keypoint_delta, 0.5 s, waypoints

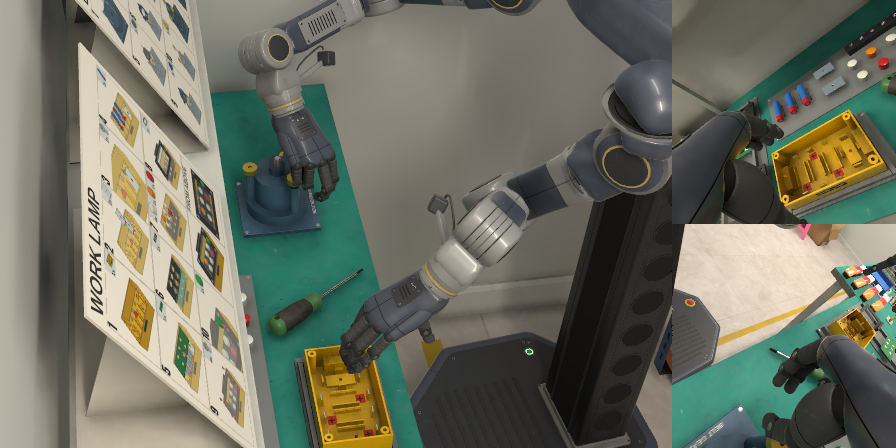R 1 1260 1366, 0 100 0, 60 0 -80, 29, tips 17 26 124, 23 69 126, 7 70 125, -9 40 66, -21 39 60. L 109 1207 986, 0 100 0, 96 0 27, 96, tips 15 12 123, 21 -106 124, 4 -106 125, -13 -107 122, -28 -104 102. Base. Camera 2146, 2 70 71, 100 -3 0

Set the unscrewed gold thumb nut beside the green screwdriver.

R477500521497500504503500497t499499500i500500500m500500500l500500500 L500500500 B500500500
